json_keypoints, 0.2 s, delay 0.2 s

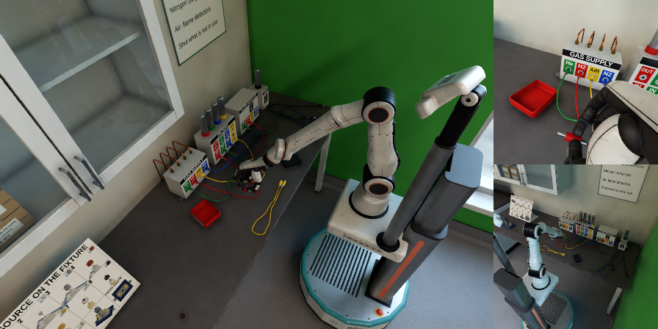R 581 216 943, 0 40 -92, 100 -3 -1, 0, tips 24 52 154, 26 79 156, 9 64 89, -14 61 80, -31 59 72. Base. Camera 70 903 2049, 39 -55 -73, -86 -51 -7
{"arm": {"points": [580.3, 167.9, 1052.5, 570.8, 216.3, 942.7, 590.8, 215.6, 942.5], "thumb": [24.4, 52.2, 153.6], "index": [26.0, 79.5, 155.7], "middle": [9.2, 63.8, 88.6], "ring": [-14.2, 61.3, 79.6], "little": [-31.2, 59.2, 71.7]}, "base": [0.0, 0.0, 0.000]}

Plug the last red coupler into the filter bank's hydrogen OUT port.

{"arm": {"points": [588.9, 159.4, 1071.7, 583.4, 207.5, 961.5, 603.7, 205.0, 961.3], "thumb": [29.8, 83.3, 134.7], "index": [32.5, 49.5, 135.5], "middle": [9.2, 63.2, 88.9], "ring": [-14.5, 61.0, 79.4], "little": [-30.6, 59.1, 71.6]}, "base": [0.1, 0.0, 0.000]}
